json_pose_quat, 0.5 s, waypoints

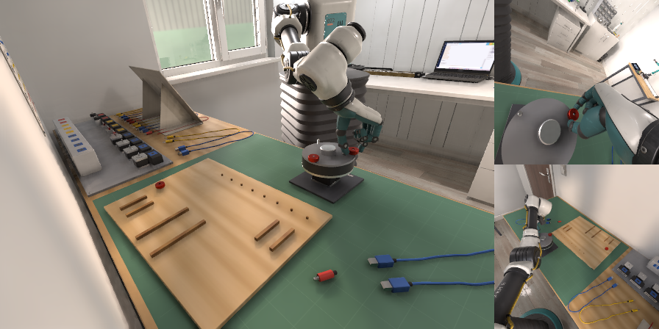R 605 -211 106, 0 0 -100, -3 100 0, 12, tips 15 28 124, 15 66 126, 6 43 74, -10 40 66, -21 39 60. Base. Camera 1103 -545 387, -87 13 -48, 19 98 -9
{"arm": {"position": [0.605, -0.211, 0.106], "rotation": [0.001, 0.015, -1.000, 0.000], "gripper": 0.012, "thumb": [0.015, 0.028, 0.124], "index": [0.015, 0.066, 0.126], "middle": [0.006, 0.043, 0.074], "ring": [-0.010, 0.040, 0.066], "little": [-0.021, 0.039, 0.060]}, "base": [0.000, 0.000, 0.000]}

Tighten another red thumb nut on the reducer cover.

{"arm": {"position": [0.604, -0.211, 0.106], "rotation": [0.002, -0.384, -0.923, 0.000], "gripper": 0.000, "thumb": [0.017, 0.041, 0.121], "index": [0.018, 0.052, 0.122], "middle": [0.006, 0.043, 0.070], "ring": [-0.010, 0.041, 0.062], "little": [-0.021, 0.040, 0.057]}}
